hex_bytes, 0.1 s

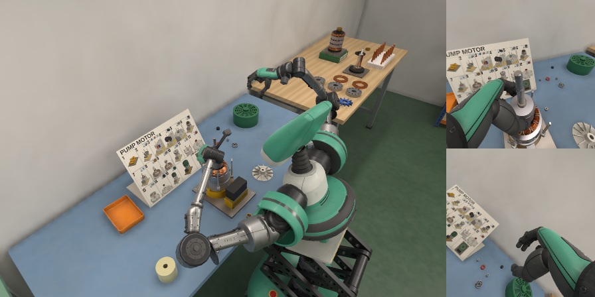R 126 654 1135, -38 91 18, -82 -42 40, 37, tips 15 21 124, 24 73 125, 6 73 126, -10 40 66, -21 39 60. L -56 841 889, 36 85 39, 76 -1 -65, 51, tips 13 -15 124, 23 -81 125, 5 -82 125, -10 -43 56, -22 -41 51. Base. Camera 1056, -2 66 75, 100 3 0

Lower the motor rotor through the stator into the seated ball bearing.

8008008008008008009C08008008008008008008008008008008008008008008007EF7FA80F800800800A0F800800800800800800800800800800800800800800800800800800
